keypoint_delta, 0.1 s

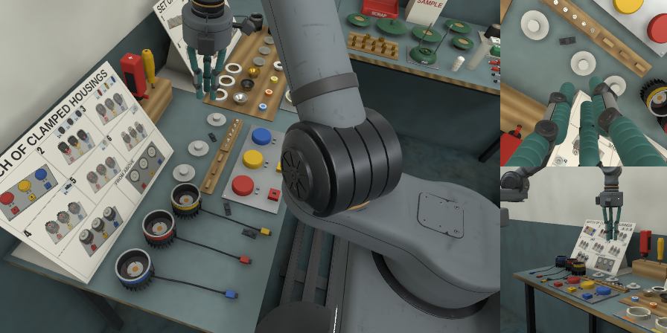R -55 511 632, -2 100 0, 89 2 -46, 21. Base. Camera 1521, 8 78 62, 99 -10 0

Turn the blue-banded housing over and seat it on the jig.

R500500499500500501500500501 B500530500
